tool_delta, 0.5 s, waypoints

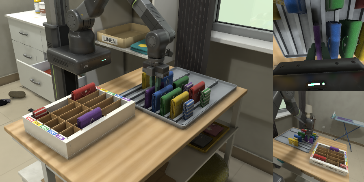R 86 553 1110, 0 100 0, 75 0 -66, 16. Base. Camera 638, 0 45 89, 100 -1 0

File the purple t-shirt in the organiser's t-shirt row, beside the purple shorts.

R500500435500500500494 B500500500
